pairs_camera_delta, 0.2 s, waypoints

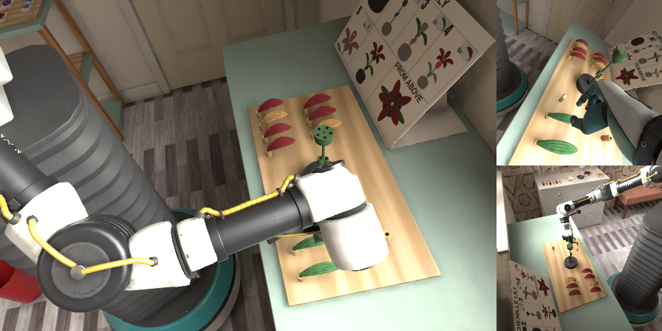R 130 116 673, 5 57 82, 1 -82 57, 12, tips 15 28 124, 15 66 125, 6 43 75, -10 40 66, -21 39 60. Base. Camera 712, -16 -57 -80

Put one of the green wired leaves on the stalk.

position x=-10 y=+15 z=+2 rotation rx=-1.0 ry=-4.2 rz=-5.7 grip=+1 thumb thumb_x=+0 thumb_y=+0 thumb_z=+0 index index_x=+0 index_y=-1 index_z=+0 middle middle_x=+0 middle_y=+0 middle_z=+0 ring ring_x=+0 ring_y=+0 ring_z=-1 little little_x=+0 little_y=+0 little_z=+0 | base forward=+0 left=+0 turn_left=+0.0
